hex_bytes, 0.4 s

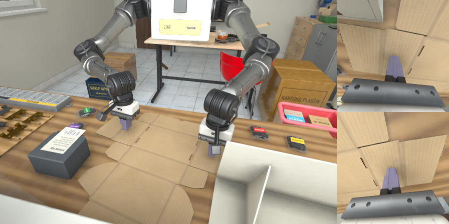R -155 447 605, 0 100 0, -91 0 41, 0. L 147 447 471, 0 100 0, -91 0 41, 0. Base. Camera 480, 0 54 84, 100 -1 0

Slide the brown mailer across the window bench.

7B481690E7FC814801FFF7A28129067FE7FE7F1FFF800800800
